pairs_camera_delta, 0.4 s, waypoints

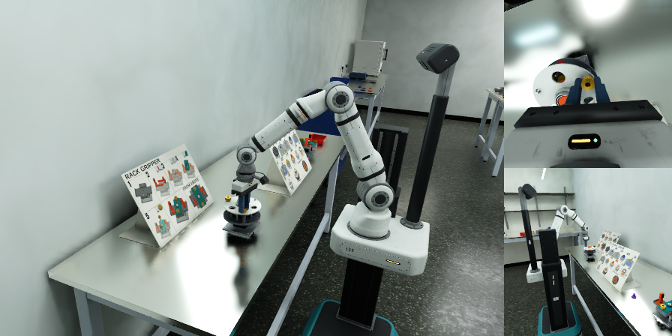R -31 154 1371, -5 93 37, -54 29 -79, 24. Base. Camera 763, 4 -93 -36

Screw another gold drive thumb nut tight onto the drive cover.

position x=+4 y=+1 z=-1 rotation rx=-2.8 ry=+48.0 rz=+18.8 grip=-24 | base forward=+0 left=+0 turn_left=+0.0
